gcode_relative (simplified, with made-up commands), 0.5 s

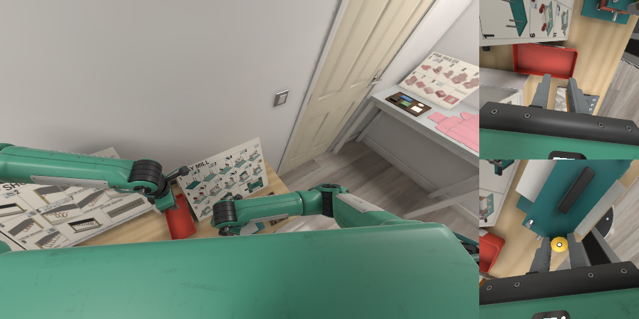R 277 33 126, 0 0 -100, -36 -93 0, 26. L 354 227 258, 1 -2 -100, -92 -40 0, 26. Base. Camera 127 -4 839, 58 -4 -82, -6 -100 0

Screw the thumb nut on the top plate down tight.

T1 G91 G1 X0.1 Y0.3 Z-0.2 A-0.2 B0.0 C0.6 S40.6
T2 G91 G1 X0.1 Y0.6 Z-0.2
